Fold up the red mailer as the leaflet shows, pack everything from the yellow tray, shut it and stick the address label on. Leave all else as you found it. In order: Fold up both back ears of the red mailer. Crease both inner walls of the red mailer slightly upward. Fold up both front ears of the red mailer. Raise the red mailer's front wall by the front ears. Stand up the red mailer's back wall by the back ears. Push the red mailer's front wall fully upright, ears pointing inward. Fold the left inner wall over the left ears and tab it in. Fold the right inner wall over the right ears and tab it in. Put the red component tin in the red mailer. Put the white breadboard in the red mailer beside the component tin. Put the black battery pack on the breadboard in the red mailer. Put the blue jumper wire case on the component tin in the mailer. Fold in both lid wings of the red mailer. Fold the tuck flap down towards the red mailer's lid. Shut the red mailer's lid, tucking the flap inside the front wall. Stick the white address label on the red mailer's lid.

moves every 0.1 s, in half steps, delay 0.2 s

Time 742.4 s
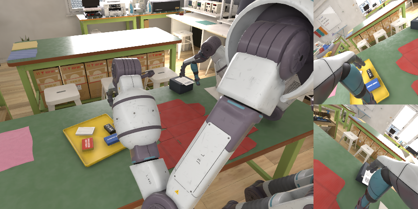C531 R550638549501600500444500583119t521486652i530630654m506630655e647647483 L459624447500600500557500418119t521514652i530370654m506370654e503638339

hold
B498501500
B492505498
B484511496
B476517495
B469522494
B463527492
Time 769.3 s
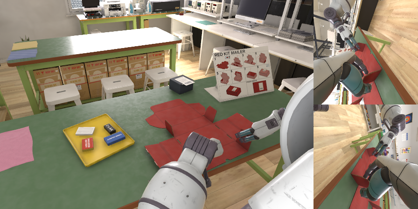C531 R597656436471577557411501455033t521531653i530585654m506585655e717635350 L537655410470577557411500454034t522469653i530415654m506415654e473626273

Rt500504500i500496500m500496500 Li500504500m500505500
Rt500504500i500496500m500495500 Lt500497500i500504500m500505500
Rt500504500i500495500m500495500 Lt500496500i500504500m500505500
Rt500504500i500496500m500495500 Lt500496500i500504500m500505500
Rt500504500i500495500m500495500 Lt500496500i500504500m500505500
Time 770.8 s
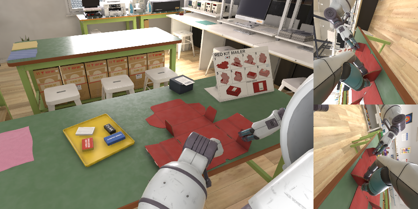C531 R597656436471577557411500455000t521548653i530568654m506565654e717635350 L537655410471577557411500454000t521455654i530433655m506435655e473626273

hold
hold
R490496509487500495500 L497496512486500492500
R483490517473500487500 L495490524471500486500
R480490524466500482500 L492488531465500484500
R482490525464500482500e456504601 L495490530464500482500
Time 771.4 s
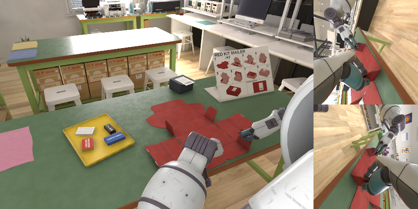C531 R596656436472579555411500455000t521549652i529567654m506565654e716635352 L537655410472579555411500455000t521452653i528434653m506435654e472625275

R482492523463500484500 L493490528464500482500
R483494521463500484500 L490492526464500482500
R484496524464500482500 L489494528464500482500
R485498526464500482500 L487496527464498482500
R485502526463500484500 L487498527463498484500
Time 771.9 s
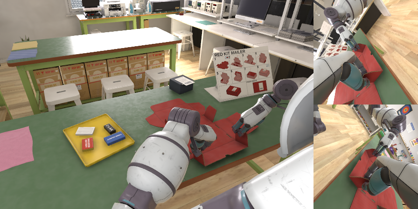C531 R592654440486595528411500455000t521548652i529566654m506566654e705635377 L536653416486595528411500455000t521452653i528434653m506435654e468622295

R485504526463500484500 L487500527463500484500
R485508526464500482500e435496561 L488504530466500482500
R483512528466500482500 L486508531468500483500t503471487i501516493
R483518528477500489500 L485512528477498489500
R485524526 L486516529
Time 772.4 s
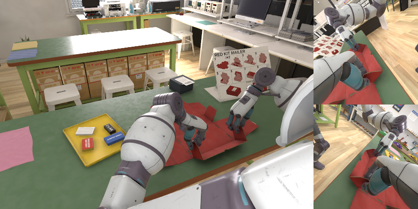C531 R590653446501600498411500454000t521549652i529566654m506566654e691633396 L533653422501600498411500455000t521452653i528434653m506435654e469620312

R488530525496502499500 L487522527
R487538527m500488494 L486530529499500502500
R485542526497500497500m500490495 L486536529496500500500m501513493
R487540523495500496500 L488534525494500498500
R492528514496500499500 L492524516
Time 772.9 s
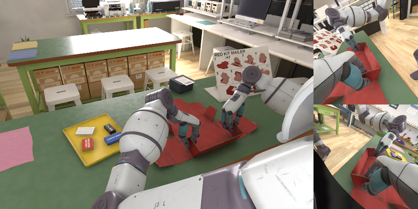C531 R586657453506599487411500455000t521549652i529565654m506566655e682632404 L530657428507599487411500454000t522451652i529434653m506435655e472620321

hold
R500506500
hold
Rt503525489i500484493 Lt501474489i500515494m501512493
Rt501512496i500493497m500495498 Lt500488496i500507498m500505497
